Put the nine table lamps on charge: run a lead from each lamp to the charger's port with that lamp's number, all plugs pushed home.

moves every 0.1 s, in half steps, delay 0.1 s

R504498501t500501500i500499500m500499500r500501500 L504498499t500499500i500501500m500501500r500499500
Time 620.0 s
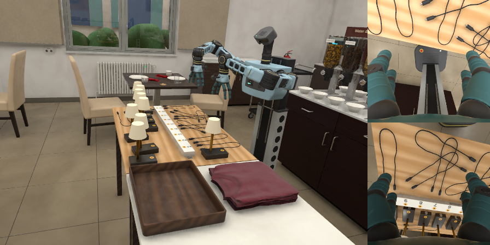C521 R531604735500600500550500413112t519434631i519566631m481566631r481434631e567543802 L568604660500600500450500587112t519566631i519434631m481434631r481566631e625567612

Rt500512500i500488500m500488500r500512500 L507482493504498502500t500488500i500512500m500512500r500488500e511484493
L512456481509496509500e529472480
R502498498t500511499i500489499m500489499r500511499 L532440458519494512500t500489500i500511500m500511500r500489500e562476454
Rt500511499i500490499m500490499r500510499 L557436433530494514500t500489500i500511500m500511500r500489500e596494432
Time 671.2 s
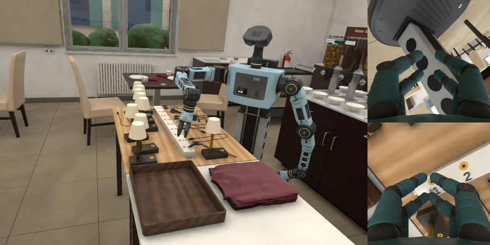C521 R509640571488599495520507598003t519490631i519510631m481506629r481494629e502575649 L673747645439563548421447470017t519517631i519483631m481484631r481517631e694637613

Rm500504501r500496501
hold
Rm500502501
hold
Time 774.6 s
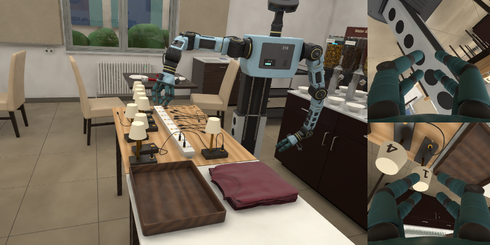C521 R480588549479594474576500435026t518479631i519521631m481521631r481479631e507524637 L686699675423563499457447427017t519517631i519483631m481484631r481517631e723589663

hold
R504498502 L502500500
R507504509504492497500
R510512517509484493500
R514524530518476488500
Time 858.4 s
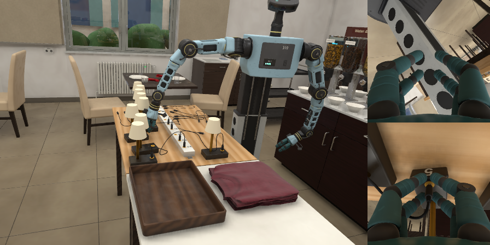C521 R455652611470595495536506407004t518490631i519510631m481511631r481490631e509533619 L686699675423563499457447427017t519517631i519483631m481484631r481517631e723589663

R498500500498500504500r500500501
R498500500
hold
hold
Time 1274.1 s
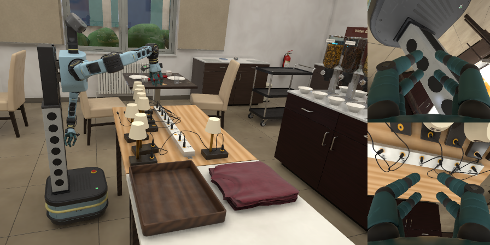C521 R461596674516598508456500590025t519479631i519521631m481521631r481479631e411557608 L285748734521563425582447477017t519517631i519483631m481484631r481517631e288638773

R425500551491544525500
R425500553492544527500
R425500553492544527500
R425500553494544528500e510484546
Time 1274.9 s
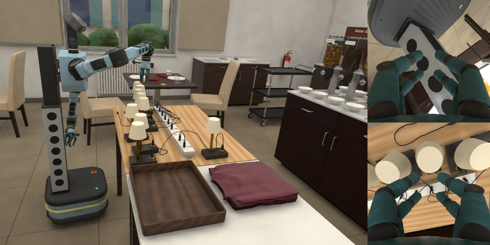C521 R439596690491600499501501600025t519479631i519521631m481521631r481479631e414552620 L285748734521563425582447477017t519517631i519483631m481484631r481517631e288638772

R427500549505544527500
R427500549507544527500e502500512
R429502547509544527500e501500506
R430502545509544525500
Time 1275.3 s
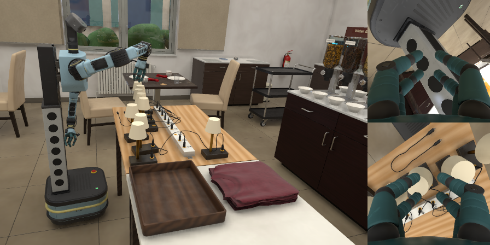C521 R428596698478597505524501597025t519479631i519521631m481521631r481479631e415552624 L285748734521563425582447477017t519517631i519483631m481484631r481517631e288638772

R432504544511544526500
R434506540513544526500
R437508538515544526500
R439510534517544524500
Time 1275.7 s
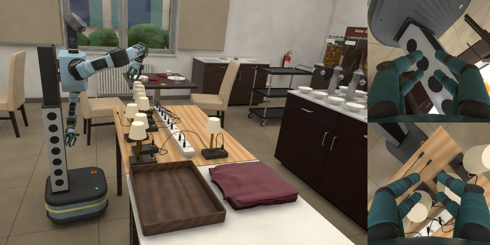C521 R416597707467593518550501587025t519479631i519521631m481521631r481479631e415553623 L285748734521563425582447477017t519517631i519483631m481484631r481517631e288638772

R443514533519542525500
R446518529521542523500
R450522526521542523500e494520457
R455528522523542523500
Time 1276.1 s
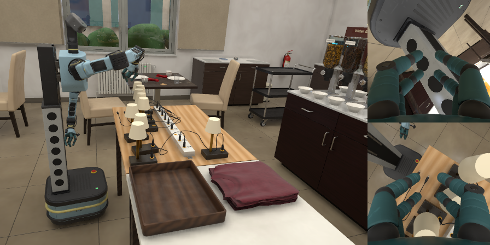C521 R408600712463587533566500575025t519479631i519521631m481521631r481479631e415556619 L285748734521563425582447477017t519517631i519483631m481484631r481517631e288638772

R459534519525540523500
R464540515527540522500
R470546510530538520500
R475554507532538520500
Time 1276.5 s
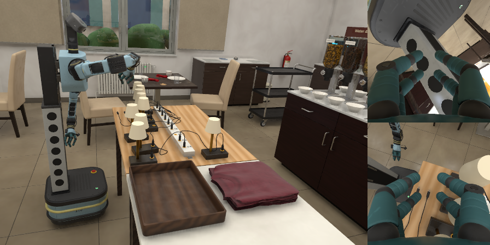C521 R401606716463576554582500557025t519479631i519521631m481521631r481479631e413562610 L285748734521563425582447477017t519517631i519483631m481484631r481517631e288638773

R482564502534536519500
R486574496536536519500
R493588491538534517500
R498602488540532515500e471578446
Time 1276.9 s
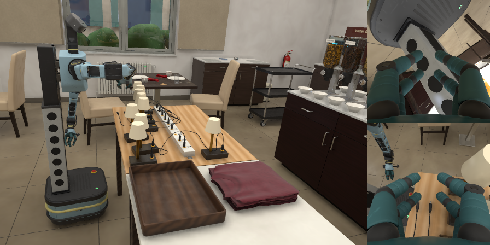C521 R399615717467563571591501542025t519479631i519521631m481521631r481479631e411568603 L285748734521563425582447477017t519517631i519483631m481484631r481517631e288638773

R504618482541528513500e468592451
R511630477537526511500
R517630474531522508500
R519622474524518505500
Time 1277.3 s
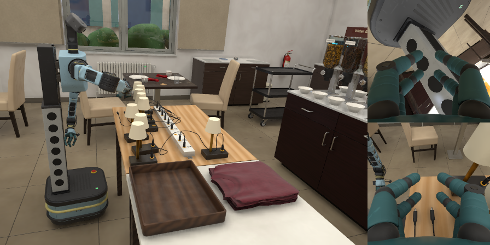C521 R400635715474541587596501528025t519479631i519521631m481521631r481479631e405587595 L285748734521563425582447477017t519517631i519483631m481484631r481517631e288638773

R517602476518514502500
R515580480514510500500e457578486
R508552487e469552490
R505528493e480530495
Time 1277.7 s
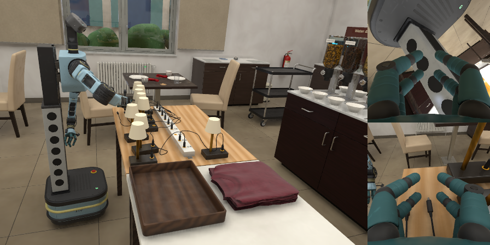C521 R403649712479533592598500522025t519479631i519521631m481521631r481479631e399600592 L285748734521563425582447477017t519517631i519483631m481484631r481517631e288638773

hold
hold
hold
hold
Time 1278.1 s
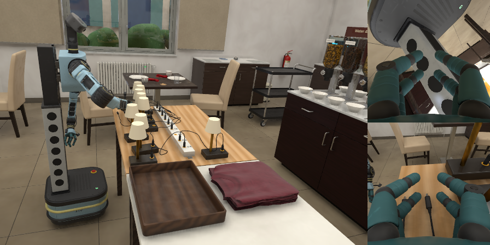C521 R403650711480532592598500521025t519479631i519521631m481521631r481479631e398602592 L285748734521563425582447477017t519517631i519483631m481484631r481517631e288638772

R500518498500498500500
R500534498500494500500e491528507
R500546498e487540510
R498544498e485540510
R498536498e487530506
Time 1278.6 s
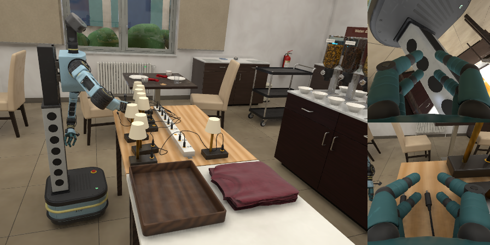C521 R403655711478532592597500524025t519479631i519521631m481521631r481479631e396607594 L285748734521563425582447477017t519517631i519483631m481484631r481517631e288638773

R498526500
R498518500
hold
hold
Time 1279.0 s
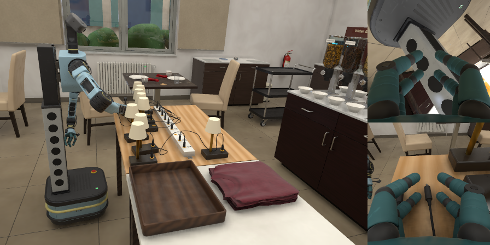C521 R403659711478532592597500524025t519479631i519521631m481521631r481479631e395609594 L285748734521563425582447477017t519517631i519483631m481484631r481517631e288638773

Rt500505500i500494500m500494500r500504501
hold
Rt500505500i500494500r500504500
R500502500t500505500i500494500m500494500r500506500
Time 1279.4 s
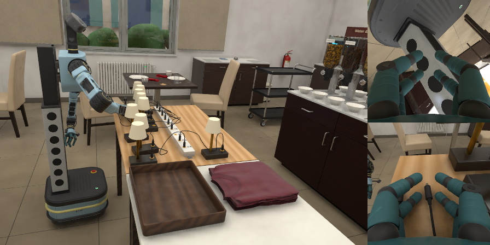C521 R403659711477532592597500524016t519484631i519516631m481517632r481480632e395609594 L285748734521563425581447477017t519517631i519483631m481484631r481517631e288638773

Rt500505500i500494500m500494500r500507500
Rt500505500i500494500m500494500
Rt500505500i500494500m500493499r500508499
Rt500505500i500494500m500493500r500508499
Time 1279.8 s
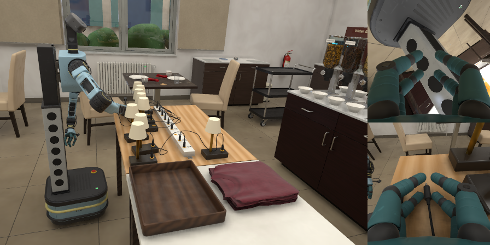C521 R403659711477532592597500524003t519490631i519509631m481511632r481483632e395609594 L285748734521563425581447477017t519517631i519483631m481484631r481517631e288638773

Rt500505500i500495500m500498500r500504499
Rt500501499i500497498m500496498r500507497
R500502500t500502498i500495497m500494496r500509496
R500492500t500501499i500497498m500495498r500509497
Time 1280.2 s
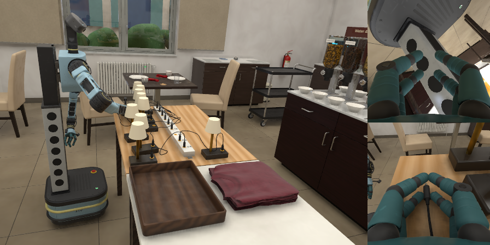C521 R403659711477532592597500524000t519493631i519506631m481510632r481484632e395609594 L285748734521563425581447477017t519517631i519483631m481484631r481517631e288638773

R500478500t500499500i500501499m500498499r500507498
R500458500t500498500i500504500m500501500r500506499
R498446500t500498500
R498454500m500498499r500506499
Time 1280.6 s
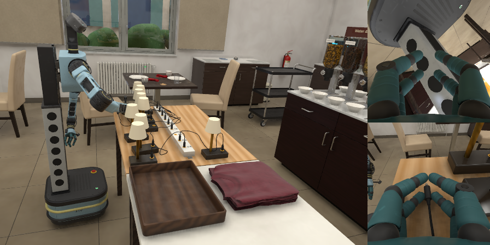C521 R403654711478533592597500524001t519491631i519509631m481513632r481486632e396606593 L285748734521563425582447477017t519517631i519483631m481484631r481517631e288638773

Rr500506499
Rr500506498
Rm500495498r500506498
Rr500507497
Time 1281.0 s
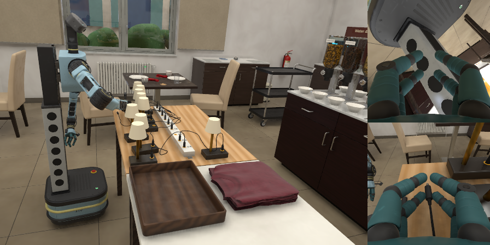C521 R403651711478533592597500524003t519490631i519510631m481513632r481487632e396605592 L285748734521563425582447477017t519517631i519483631m481484631r481517631e288638773

hold
Rm500494497r500507497
Rm500493497r500508497
Rm500492497
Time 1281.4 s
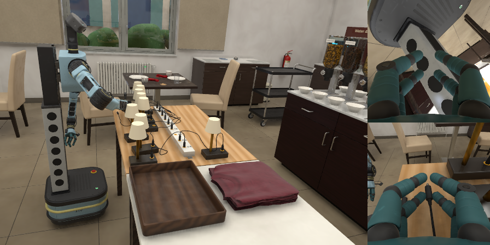C521 R403651711478532592597500524003t519490631i519510631m481513632r481488632e396605592 L285748734521563425582447477017t519517631i519483631m481484631r481517631e288638773

R500500500
Rm500491497r500509496
hold
Rm500490497
Rr500510496
hold
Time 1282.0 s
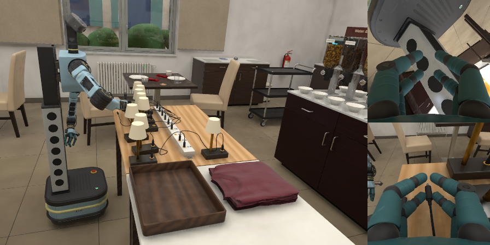C521 R403651711478532592597500524003t519490631i519510631m481513632r481488632e396605592 L285748734521563425582447477017t519517631i519483631m481484631r481517631e288638773

Rm500489496
R496492499494498499500r500511496
R494480499486494496500m500488496
R488464498477490493500
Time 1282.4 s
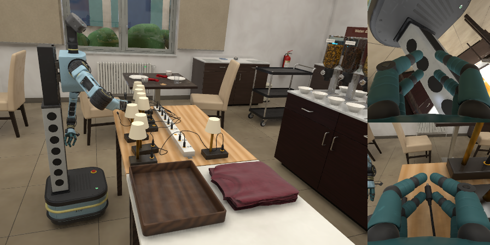C521 R403651711477533592597500524003t519490631i519510631m481512632r481488632e397604592 L285748734521563425582447477017t519517631i519483631m481484631r481517631e288638773

R486448498467486490500r500512495
R485436494461484489500m500488495r500513495
R487424492455482486500m500487495
R492414487454484484500r500514495
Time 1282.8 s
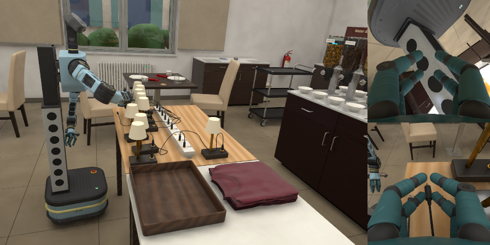C521 R401643711472550582595500532003t519490631i519510631m481512632r481488632e403592594 L285748734521563425582447477017t519517631i519483631m481484631r481517631e288638773

R497402479452488482500r500514494e528428518
R506388469452494480500m500486494e522424517
R514376457452500480500r500515494
R523374447452510482500
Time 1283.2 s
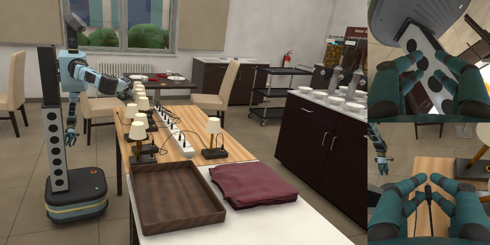C521 R401628707474571565593500537003t519490631i519510631m481512632r481488632e407581596 L285748734521563425582447477017t519517631i519483631m481484631r481517631e288638773

R530382437456520484500r500515493
R535398432459528489500m500485493r500516493
R537418430465536491500
R539436430469540494500
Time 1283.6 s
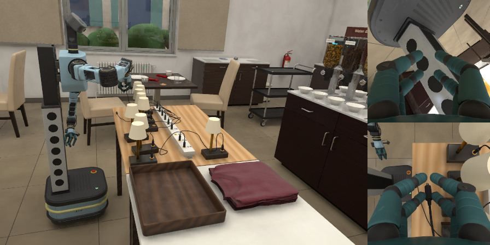C521 R406610697487586549596500527003t519490631i519510631m481512632r481488632e406572594 L285748734521563425582447477017t519517631i519483631m481484631r481517631e288638773

R541450433472544496500r500517492
R541462433474544499500m500484493
R545470431474546499500
R550474428474546501500m500484492r500518491
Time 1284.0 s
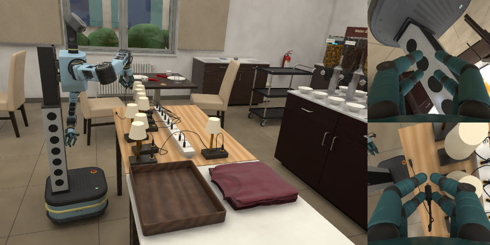C521 R413603686499593537600500503003t519490631i519510631m481512632r481488632e403569592 L285748734521563425582447477017t519517631i519483631m481484631r481517631e288638773

R556478423474546501500
R565480418473546503500m500483492e487490488
R578480411473546505500r500518491e491490493
R594482413473546507500r500519491
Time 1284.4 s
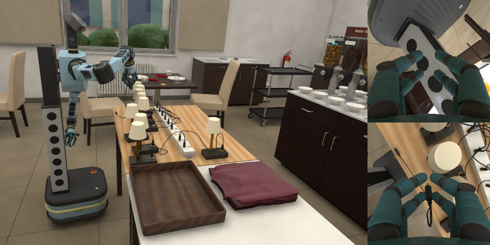C521 R423599674506597524598499478003t519490631i519510631m481512632r481488632e401568590 L285748734521563425582447477017t519517631i519483631m481484631r481517631e288638773

R611488424475546509500
R627500442475546509500m500482491
R635518467475546509500m500481491
R633542485475544509500
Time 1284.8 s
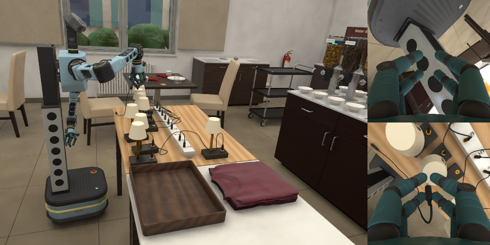C521 R441598662505599510589500454003t519490631i519510631m481512631r481488632e405567594 L285748734521563425582447477017t519517631i519483631m481484631r481517631e288638773

R624568496472542511500r500520490
R604594493472538513500e550508581
R583616485470532514500m500480491e543516576
R558630469470528514500r500521490
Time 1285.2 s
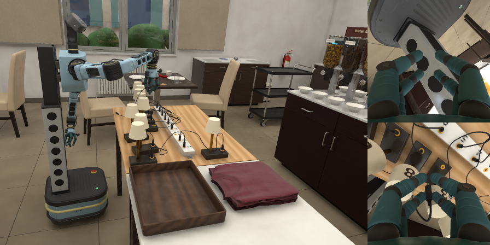C521 R460608660498600494576498435003t519490631i519510631m481512631r481488632e413567607 L286748734521563425582447477017t519517631i519483631m481484631r481517631e288638773

R536638456470522516500
R517634448472520516500m500479490
R503624446474516517500
R495606449476512513500r500522489
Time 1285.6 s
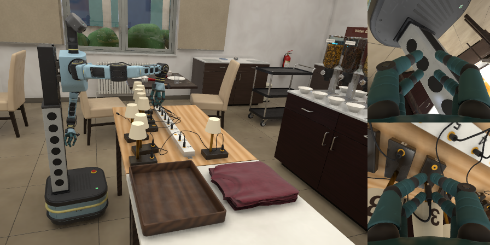C521 R466627654488597481568494427003t519490631i519510631m481512631r481488632e416572612 L285748734521563425582447477017t519517631i519483631m481484631r481517631e288638773

R492586455480510512500
R490560466m500478490
R493534479494504503500
Rm500478489
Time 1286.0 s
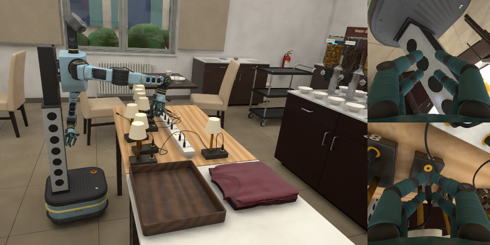C521 R465642646480593471564490424003t519490631i519510631m481512632r481488632e417578615 L285748734521563425582447477017t519517631i519483631m481484631r481517631e288638773

Rr500523488
Rm500477488
hold
hold
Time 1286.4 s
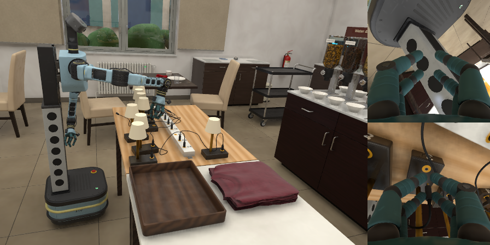C521 R465643645479593470564490424003t519490631i519510631m481512632r481488632e417579615 L285748734521563425582447477017t519517631i519483631m481484631r481517631e288638773

Rr500524487
R505508505500500502500m500476488
R517526512501500504500
R520538515503500504500
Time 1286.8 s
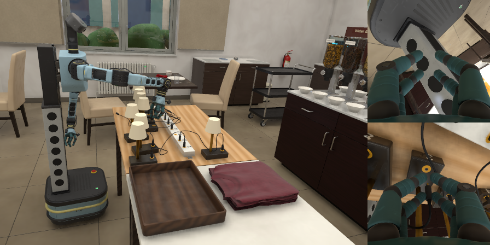C521 R465644646479593470564490424003t519490631i519510631m481511632r481488631e418579617 L285748734521563425582447477017t519517631i519483631m481484631r481517631e288638773

R517534512r500525487
R507526507
R502516502m500475487
R498512500
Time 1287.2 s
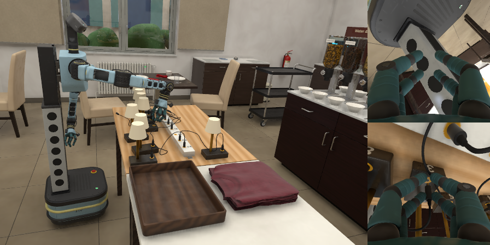C521 R468649647477593472564493423003t519490631i519510631m481511632r481489632e419582621 L286748734521563425582447477017t519517631i519483631m481484631r481517631e288638773

R498510500r500526486
R498508500
Rm500474486
R498502500500500500500
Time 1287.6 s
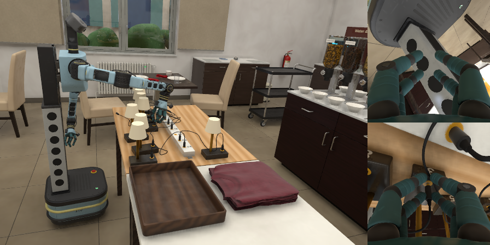C521 R468651647477593472564492423003t519490631i519510631m481511632r481489631e419583621 L285748734521563425582447477017t519517631i519483631m481484631r481517631e288638773

hold
Rr500527485
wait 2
R498502498507500495500m500473485e496490483
R496502498513498490500
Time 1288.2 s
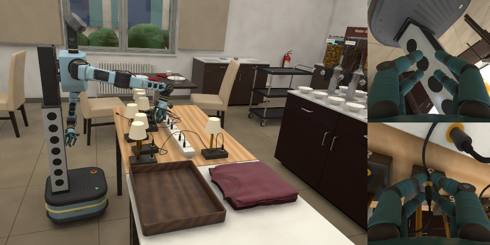C521 R468651648477593472564493423003t519490631i519510631m481511631r481489631e419583621 L285748734521563425582447477017t519517631i519483631m481484631r481517631e288638773

R496504498r500528484
R496508498
R498512498m500472485
R498514498502500498500
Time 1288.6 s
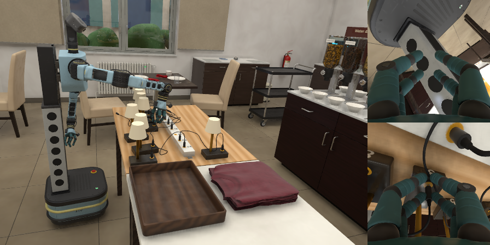C521 R468651647481595476564494424003t519490631i519510631m481511631r481489631e418581617 L285748734521563425581447477017t519517631i519483631m481484631r481517631e288638772

R498514498
R498514498r500529484
R498514498
Rm500472484
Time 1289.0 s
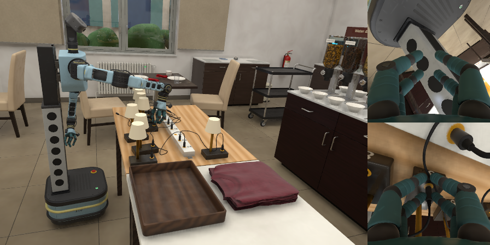C521 R468652648482595477564494424003t519490631i519510631m481511631r481489631e418582617 L285748734521563425581447477017t519517631i519483631m481484631r481517631e288638772

Rm500471484
hold
hold
Rr500530483
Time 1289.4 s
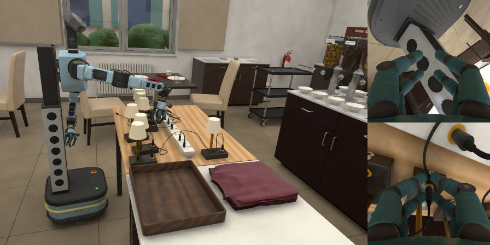C521 R468652648481595476564494424003t519490631i519510631m481511631r481489631e418582617 L285748734521563425581447477017t519517631i519483631m481484631r481517631e288638772

hold
R499514496
hold
R499516496m500470483
R501518496
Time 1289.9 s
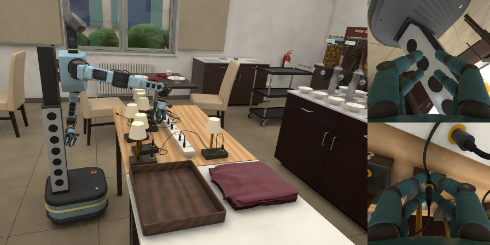C521 R467653648481595476564494424003t519490631i519510631m481511631r481489631e418582617 L285748734521563425581447477017t519517631i519483631m481484631r481517631e288638772

hold
R498512498r500531483
R498514498
Rm500469483
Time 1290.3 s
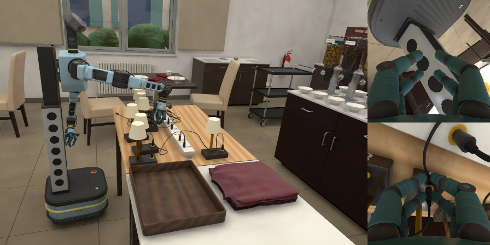C521 R467653648481595476564494424003t519490631i519510631m481512632r481490631e418582617 L285748734521563425581447477017t519517631i519483631m481484631r481517631e288638772

hold
R499510496
R501504496m500468482
R500498498r500530482
R500494498
R500494498m500468481r500531482
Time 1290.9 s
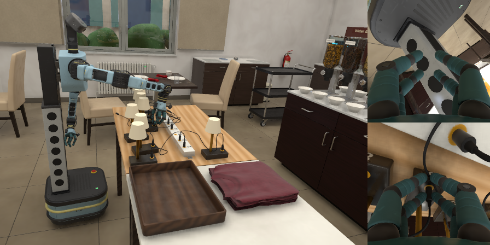C521 R468653648481595477564494424003t519490631i519510631m481512632r481489631e418582617 L285748734521563425582447477017t519517631i519483631m481484631r481517631e288638772

R500494498m500467481
hold
hold
R498500500m500468480r500532481
R498504500t500494500i500506500m500473482r500527483
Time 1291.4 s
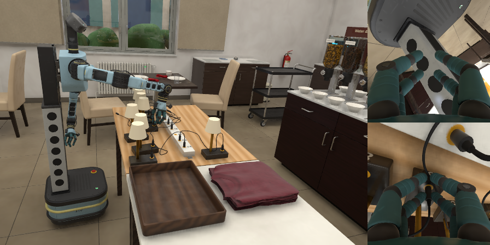C521 R468653647482596477564494423003t519490631i519510631m481511632r481489632e418582616 L285748734521563425582447477017t519517631i519483631m481484631r481517631e288638772

Rt500483500i500517500m500485486r500515487
Rm500488487r500512488
Ri500512500m500490489r500509490
Rt500494501m500493492r500507493
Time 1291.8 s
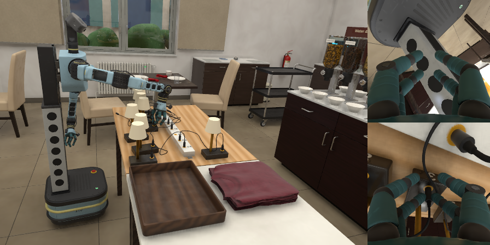C521 R468654647482596477564494423031t518478630i519525631m481511627r481487628e418582616 L285748734521563425582447477017t519517631i519483631m481484631r481517631e288638772

Rt500493501m500496495r500506495
Rt500493501m500499498r500503497
R498498502t500493501m500502500r500501499
Rt500494501m500504502r500498501
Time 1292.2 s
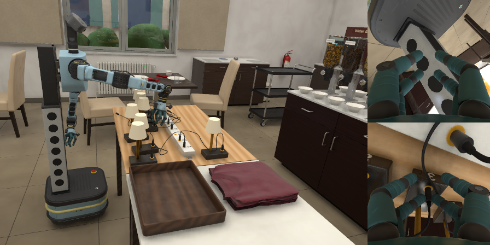C521 R468654647482596477564494423038t518472631i519527631m481513625r481487625e418582616 L285748734521563425582447477017t519517631i519483631m481484631r481517631e288638772

R498494500t500498500m500506503r500495502
R500484502t500502500m500508504r500492504
R505462507t500503500m500510504r500489504
R508438513m500509503r500490504
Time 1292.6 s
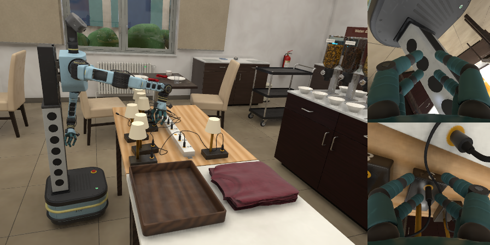C521 R468652648482596477564494424040t518471631i519527631m481519628r481482628e418582617 L285748734521563425582447477017t519517631i519483631m481484631r481517631e288638772

R508410517500496502500
R506386519500490502500m500504501r500496501
R497368520502480500500m500502501e498448500
R487360521504472497500t500505500i500495500m500496501r500505500e494444487
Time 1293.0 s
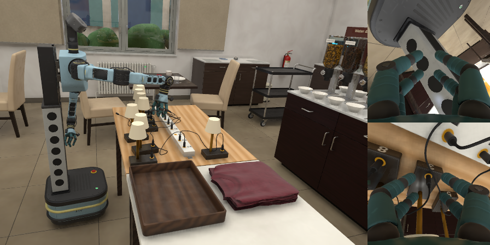C521 R470636651483596477568494427038t518473631i519527631m481527631r481473631e418576618 L285748734521563425582447477017t519517631i519483631m481484631r481517631e288638772

R475364523511464493500r500505500e487444472
R464374526515460492500t500505500m500495500e481452461
R454390526519458490500t500503499i500496499m500495499r500504499
R448406528522456489500t500509497i500487496m500487496r500513496
